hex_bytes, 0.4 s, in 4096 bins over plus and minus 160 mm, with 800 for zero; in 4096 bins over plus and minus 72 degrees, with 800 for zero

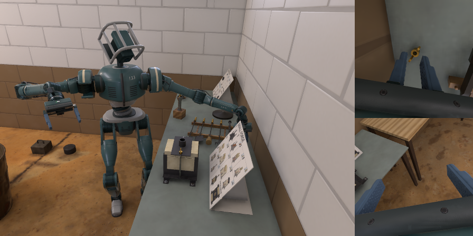R -496 477 902, 49 54 -68, -81 0 -59, 110. L 464 778 1276, 22 97 -9, -89 24 38, 24. Base. Camera 826, 1 44 90, 100 -2 0

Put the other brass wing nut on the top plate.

80080080080080080000080782294F800800800C92800800800
